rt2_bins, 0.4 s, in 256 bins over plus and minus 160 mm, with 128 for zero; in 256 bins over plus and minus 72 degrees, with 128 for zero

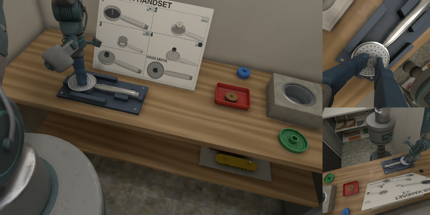R 508 -8 47, -17 -4 -98, -95 -25 18, 21. Base. Camera -133 -234 642, 67 -7 -74, -1 -100 9

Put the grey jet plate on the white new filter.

0 128 128 128 128 128 128 152 128 128 128
